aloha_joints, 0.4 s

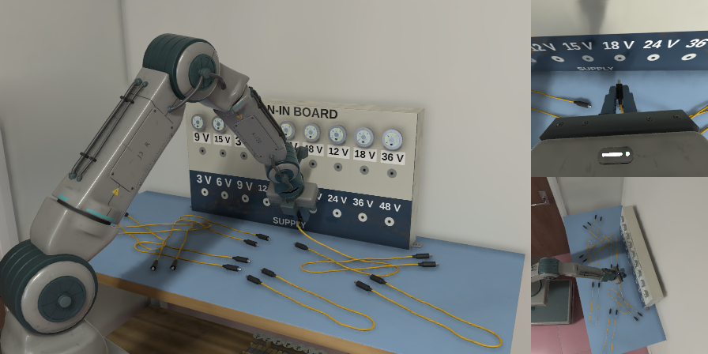R joints 8 36 10 99 45 10 -62, 721 47 75, 60 21 -77, 32 -95 -1, 11. Torso joints 430. Base. Camera -253 -696 545, 72 63 -29, 66 -75 -2
[0.131, 0.629, 0.176, 1.733, 0.782, 0.180, -1.074, 0.10, 0.430, 0.000, 0.000, 0.000]

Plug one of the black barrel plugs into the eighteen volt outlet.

[-0.031, 0.645, 0.011, 1.689, 0.780, 0.168, -0.920, 0.00, 0.430, 0.000, 0.000, 0.000]
